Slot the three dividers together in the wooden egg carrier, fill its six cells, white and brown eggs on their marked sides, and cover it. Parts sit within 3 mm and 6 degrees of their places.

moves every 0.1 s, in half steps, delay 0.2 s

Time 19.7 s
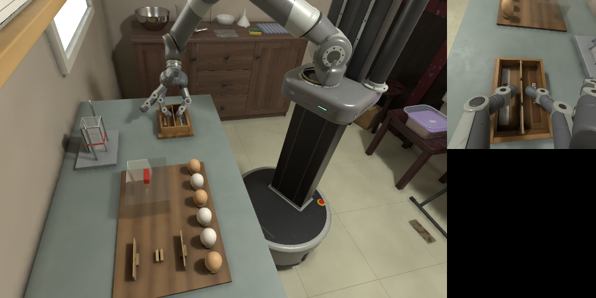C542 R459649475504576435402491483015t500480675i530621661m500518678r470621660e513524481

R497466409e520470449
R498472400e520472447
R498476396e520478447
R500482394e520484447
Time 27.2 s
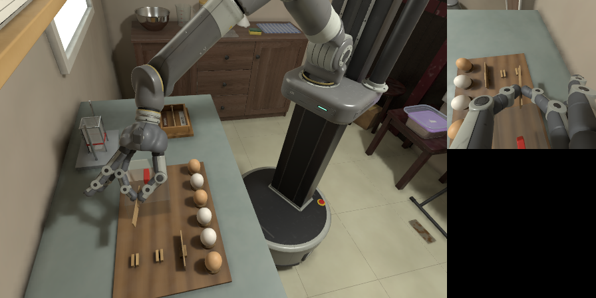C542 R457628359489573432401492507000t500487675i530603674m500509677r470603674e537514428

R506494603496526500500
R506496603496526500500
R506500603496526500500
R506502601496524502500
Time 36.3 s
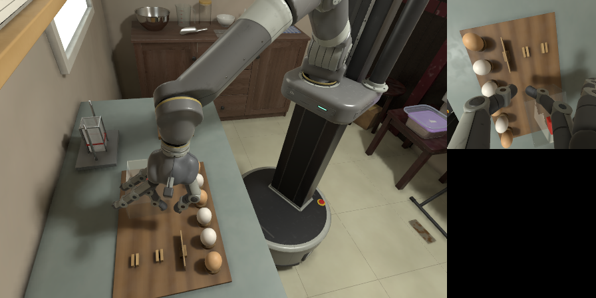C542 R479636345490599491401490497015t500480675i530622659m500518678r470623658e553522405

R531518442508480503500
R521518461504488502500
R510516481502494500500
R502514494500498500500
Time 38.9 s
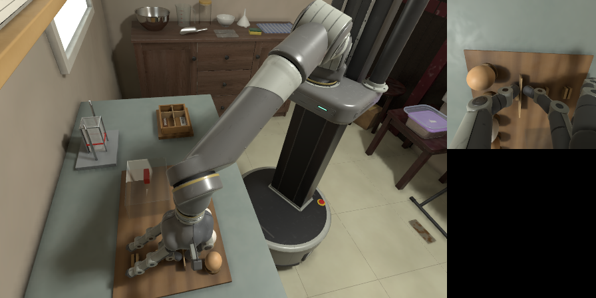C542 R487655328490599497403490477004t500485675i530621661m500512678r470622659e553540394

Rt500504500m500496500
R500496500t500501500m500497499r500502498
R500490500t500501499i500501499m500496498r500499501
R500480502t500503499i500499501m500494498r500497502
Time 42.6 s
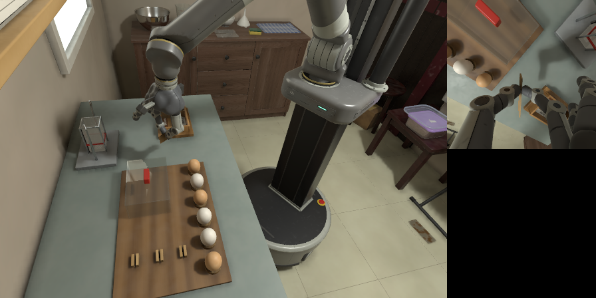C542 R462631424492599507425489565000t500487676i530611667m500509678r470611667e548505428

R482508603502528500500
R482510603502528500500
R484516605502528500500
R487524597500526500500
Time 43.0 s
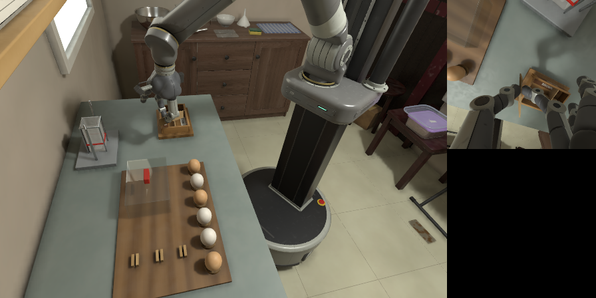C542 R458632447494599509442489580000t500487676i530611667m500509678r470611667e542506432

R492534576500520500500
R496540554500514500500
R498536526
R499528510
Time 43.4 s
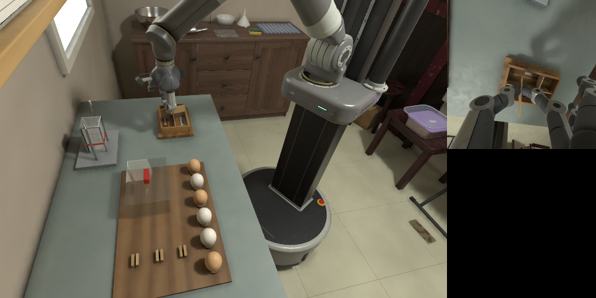C542 R456639465496599510455489589000t500487676i530611667m500509678r470611667e534510437

R500518502
R500512500
hold
R502504500500502500500
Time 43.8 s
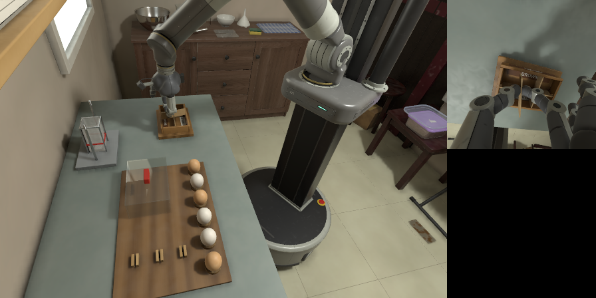C542 R456644466495599510456489589000t500487676i530611667m500509678r470611667e532513437

hold
hold
hold
hold
hold
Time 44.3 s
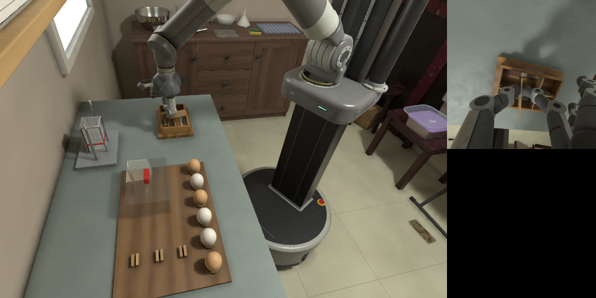C542 R456645466495599510456489589000t500487676i530611667m500509678r470611667e532513437

R500502498
R500504496
R500508496
R500510500
R500510502502506500500
R500510502500512500500i500499501m500496499
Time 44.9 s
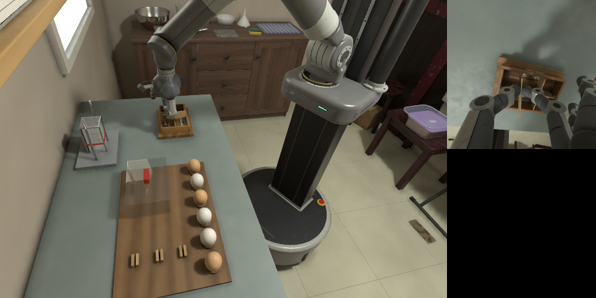C542 R456646465496599510456489589000t500487676i530611667m500509678r470611667e531514437

R498510502500518500500
R498512506500522500500
R498512504500520500500
R500512502500516502500
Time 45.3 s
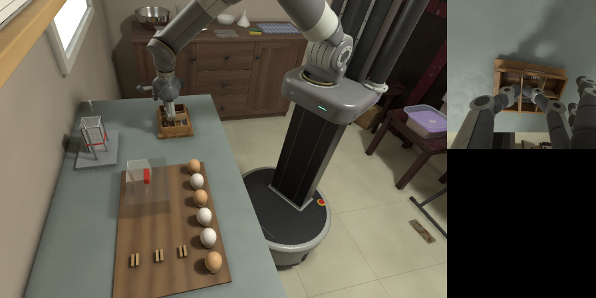C542 R456649466497599511468489594000t500487676i530610668m500509679r470611667e530517435

R500514500
R500514500500502500500
R500510500
R500508500m500497499
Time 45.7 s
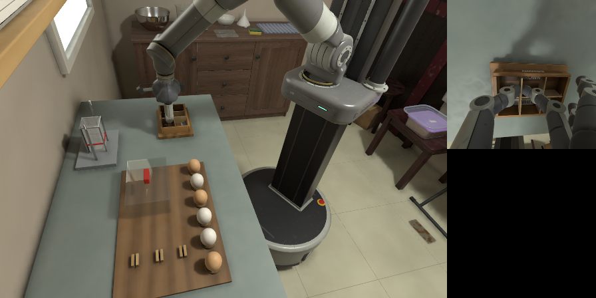C542 R455652466497599511475489596000t500487676i530610668m500509679r470611667e528519434

R500506500t500501500m500499500
R500504500t500499500m500501500
Rt500498500m500502500
Rt500496500m500504500
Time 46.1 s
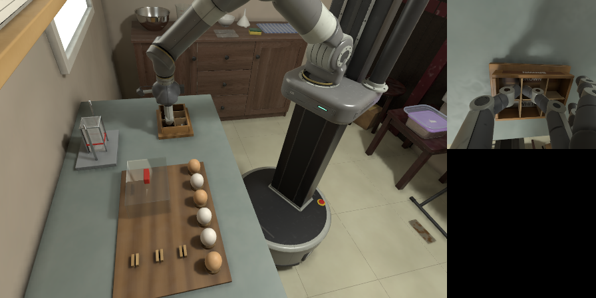C542 R455653466497599511475489596001t500486676i530610668m500510679r470611667e527520433

Rt500495500m500505500
Rt500494500i500507495m500508500r500507495
Ri500510492m500506499r500510493
Ri500511491r500511492
Ri500509493r500508494
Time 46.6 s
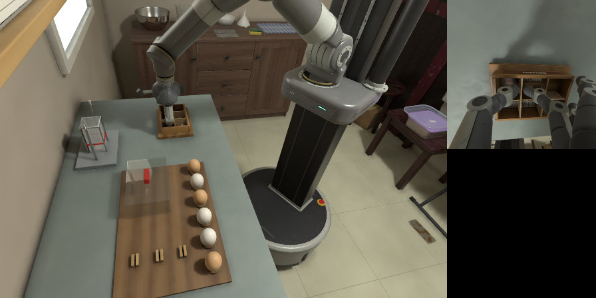C542 R455653466497599511475489596012t500481676i530613666m500516679r470613666e527520433

R500490500r500505496
R500478498
R501464490500502502500i500501499r500501499
R500454478498504504500t500496500m500503500
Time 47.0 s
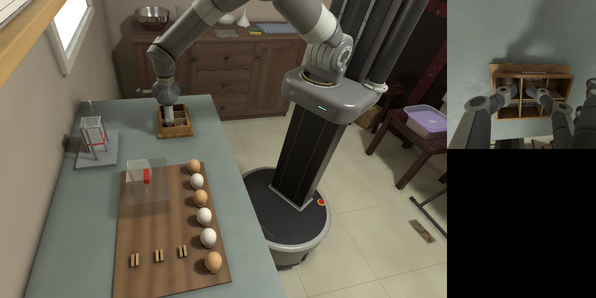C542 R455652466497599511475489596016t500479676i530624657m500519678r470624658e529518434

R502454454497510510500t500488500m500512500
R507460430497514514500m500511500r500501499
R515470409495518518500
R518476401494520522500
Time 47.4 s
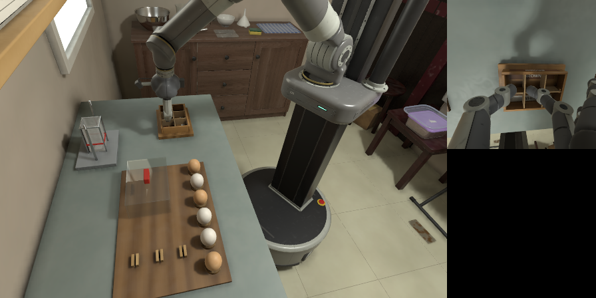C542 R456642459492599510481489598027t500474676i530624657m500525678r470624657e537512430

R522482401496522524500
R528486402496522524500
R532488402498522524500
R533490404500522524500
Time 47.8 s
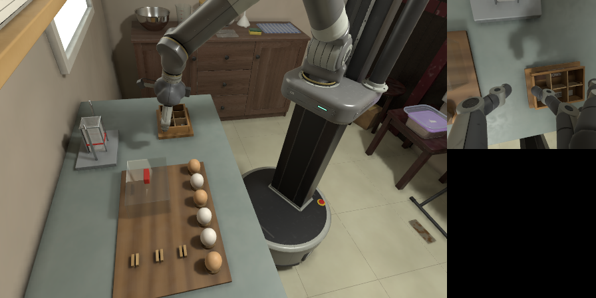C542 R459637438478597508499491600039t500468676i530625657m500530678r470625657e553508419

R537492407500520522500
R539494411500520522500
R541496415502520522500
R541496415502520522500e612566430
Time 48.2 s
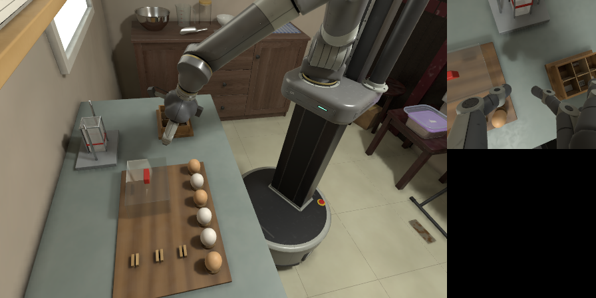C542 R467635417463592513516493598039t500467676i530625657m500530678r470625657e575514403

R545496413504520522500
R551498414506520523500
R555502412506522523500
R559504412506522523500
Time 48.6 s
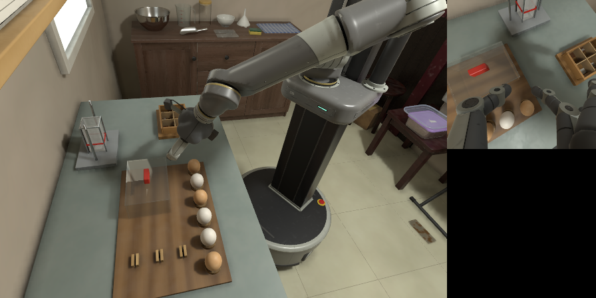C542 R476634398451584522533495594039t500467676i530625657m500530678r470625657e601532388

R558506420508520521500
R558510428509520519500
R548518444507516517500
R537522463505510510500
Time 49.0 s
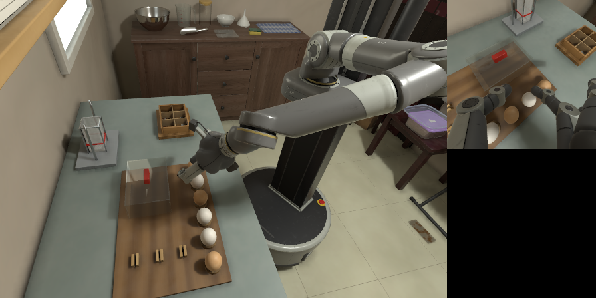C542 R489634380442574535548497588040t500467676i530625657m500530678r470625657e621559382

R521522482504506504500
R508518495502502502500
R500512500
R500508502
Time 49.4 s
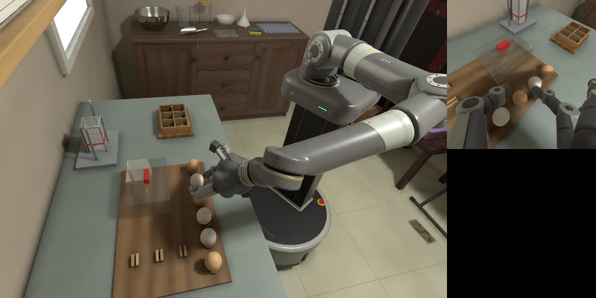C542 R496638372440568542555498584040t500467676i530625657m500530678r470625657e626569382

hold
R498502500
hold
hold
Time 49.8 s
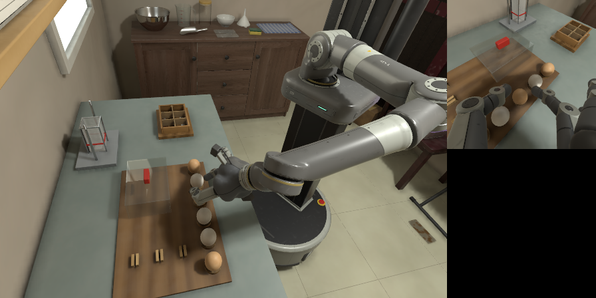C542 R496640372439568542555498584040t500467676i530625657m500530678r470625657e626570382

hold
hold
R500510502
R500524502
R500538502
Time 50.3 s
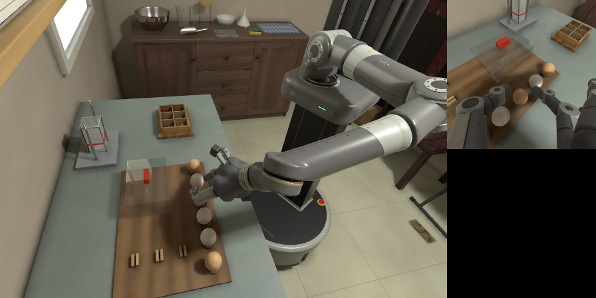C542 R496640372439568541555498584040t500467676i530625657m500530678r470625657e626570382

R500546500
R502538500
R502526500
R500514500
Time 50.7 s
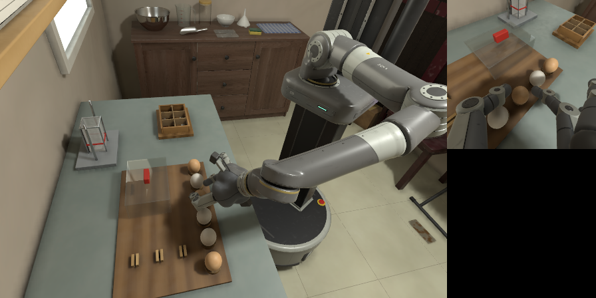C542 R496649373440568542555497584040t500467676i530625657m500530678r470625657e625576381

R498506500
R500502500
hold
Rt500509500m500492500
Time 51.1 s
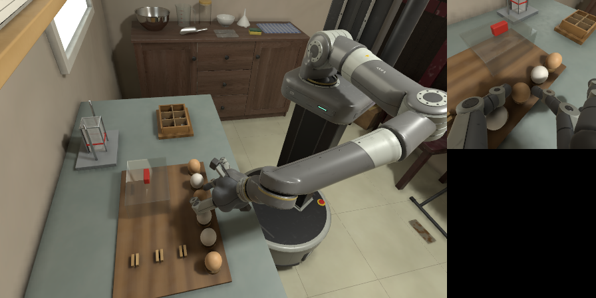C542 R496651373439568542555498584040t500467676i530625657m500530678r470625657e625577381

Rt500502500m500498500
Rt500505499i500497503m500494499r500497503
Rt500501500i500500501m500499500r500499500
Rt500505499i500498502m500494499r500498502
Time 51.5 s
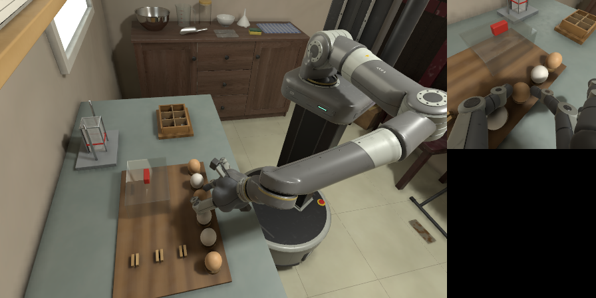C542 R496651373439568541555498584032t500471676i530625657m500527678r470625657e625577381

Ri500496504r500496504
Ri500494505r500496503
Ri500495504r500495504
R500498500t500504499i500496503m500494498r500495504
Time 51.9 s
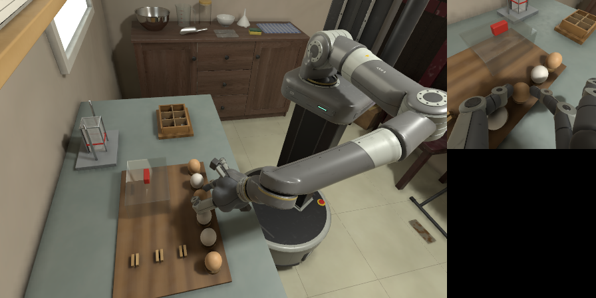C542 R496651373439568541555498584030t500472676i530621660m500526678r470621661e625577381

R500494500i500495504r500494505
R500486500i500494504
R500474500t500505499i500494504r500497502
R500468500m500493498
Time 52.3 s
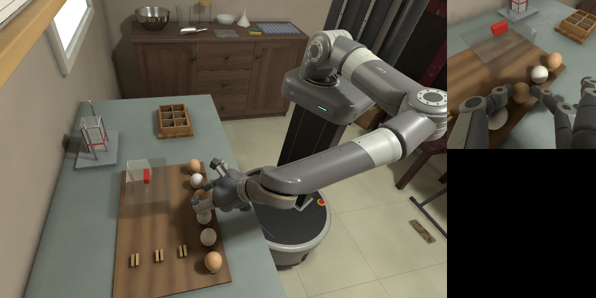C542 R496651373440568541555498584030t500472676i530615665m500525678r470615666e625576381

R500464502i500495503
R500470502t500506498i500493504m500491497r500501499
R500478500t500507498i500492505m500490497r500501499
R498488500i500492505m500489497r500501499
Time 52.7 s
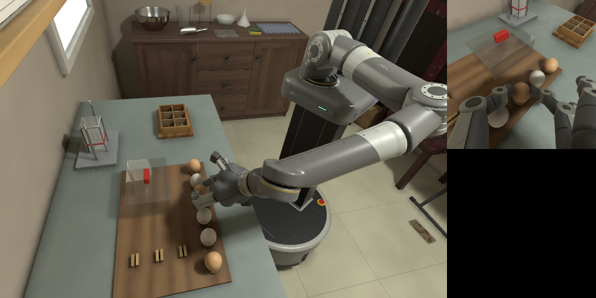C542 R496644373439568541554498584029t500473676i530609669m500525678r470608670e626571382

R498492500t500508498i500493504m500488497r500502499
Rr500503498
hold
hold
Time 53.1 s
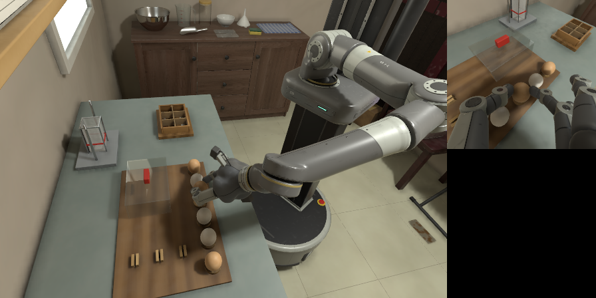C542 R496641373439568541555498584029t500473676i530600674m500525678r470605672e626570382

R498490502t500510497i500498501m500485495
R494478506t500511496m500484494
R480466521500504500500i500498501m500483494r500502498
R465462535500506500500
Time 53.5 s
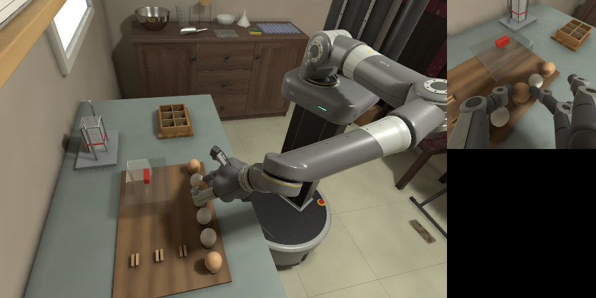C542 R495640373439568541555498584028t500473676i530598675m500525678r470606672e626569382

R448466556500508500500
R438474575500510500500
R437486585500512500500e445476490
R439492588500512500500e444478492
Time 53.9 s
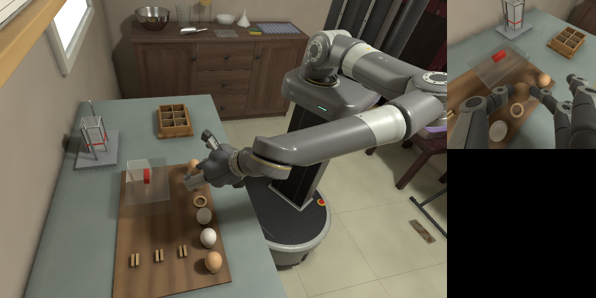C542 R487632383442568544559498581028t500474676i530597676m500525678r470602674e618564380

R443496592500512500500e442488492
R447498594500512500500
R450500596500512500500
R454504599500514500500
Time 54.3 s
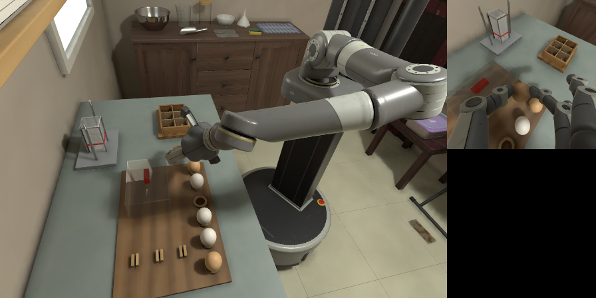C542 R474631403446568550566497575028t500474676i530597676m500525678r470602674e605560379

R458504599500512500500
R462504599500512500500
R468506602500512500500
R470510602500512500500
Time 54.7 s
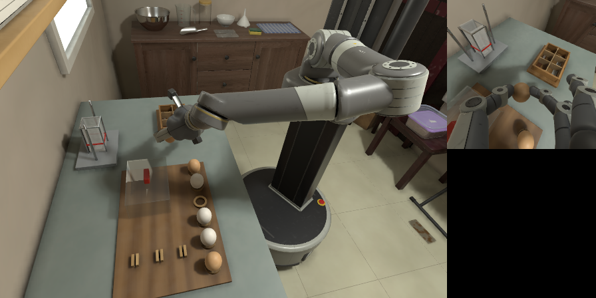C542 R464632425452569554573497568028t500474676i530597676m500525678r470602674e591559378

R474512602500512500500
R481514597500510500500
R490516581500510502500
R495520562
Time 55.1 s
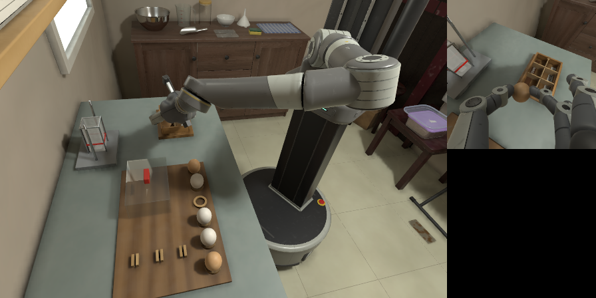C542 R458634447457569559579497561028t500474676i530597676m500525678r470602674e577558380

R499524534502504500500
R501524514
R500518502
R500510500
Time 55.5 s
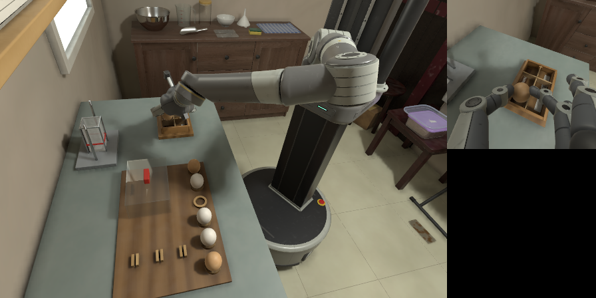C542 R457639459460568561582497558028t500474676i530597676m500525678r470602674e571560381

R500506500
hold
hold
hold
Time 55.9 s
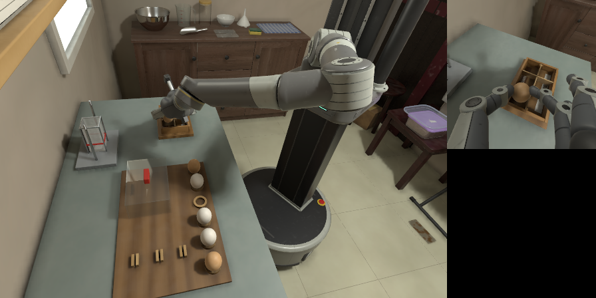C542 R457641459460568561582497558028t500474676i530597676m500525678r470602674e571561381

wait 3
R500510498
R500520496e494502502
R500528498e492508501
R500530500e494516500
